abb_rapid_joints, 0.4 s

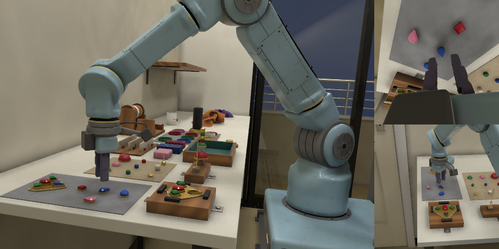R joints -36 37 -15 96 -4 58 -43, 542 233 45, -1 -1 -100, 70 -72 0, 23. Torso joints 389. Camera 248 827 253, 19 -97 -14, -98 -20 5
MoveAbsJ [-35.8,36.8,-14.6,95.8,-4.2,57.7,-43.2], vmax, fine, tool0;
g_MoveTo 23.2;
Set_torso [389.2];

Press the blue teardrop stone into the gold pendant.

MoveAbsJ [-35.4,38.5,-14.1,97.0,-2.6,54.2,-42.1], vmax, fine, tool0;
